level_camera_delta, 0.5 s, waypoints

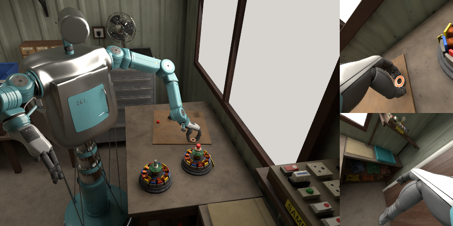R -344 523 513, 0 100 0, 79 0 -62, 96, tips 15 -12 123, 21 106 124, 4 106 125. L 163 936 1175, 0 100 0, -92 0 -39, 35, tips 15 -22 124, 24 -72 126, 6 -72 125. Base. Camera 960, 1 54 84, 100 -2 0

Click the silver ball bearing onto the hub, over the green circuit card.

L500501500500500500478t502484497i499509498m500508498 B500500500
